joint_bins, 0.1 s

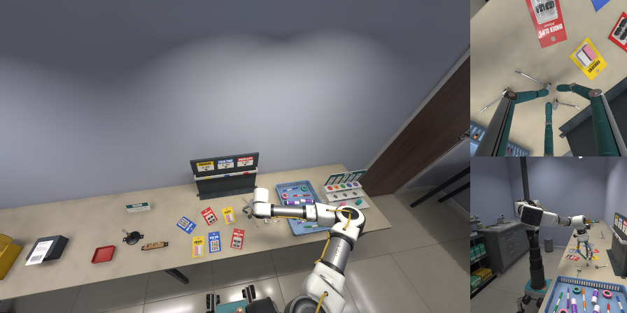R joints 88 55 -106 124 68 -69 52, 534 -195 70, 19 7 -98, 92 35 20, 27, tips 0 -6 200, 23 14 199, -23 14 199. Torso joints 413. Base. Camera 66 -22 1100, 69 -10 -72, -15 -99 0

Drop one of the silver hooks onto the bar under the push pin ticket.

128 128 128 128 128 128 128 39 128 128 128 128 128 128 128 128 128 128 128 128 128
